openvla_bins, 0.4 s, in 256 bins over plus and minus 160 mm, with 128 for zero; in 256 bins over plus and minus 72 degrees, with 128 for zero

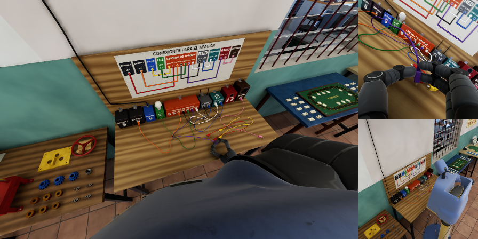R 272 169 899, -48 -65 59, 74 -67 -13, 5, tips 0 -16 159, 15 10 161, -15 13 160. Base. Head -20 54. Camera 879, 0 -59 -81

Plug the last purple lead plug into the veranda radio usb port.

127 127 128 128 128 128 29 128 116 131 128 142 131 128 140 130 128 128 128 128 128
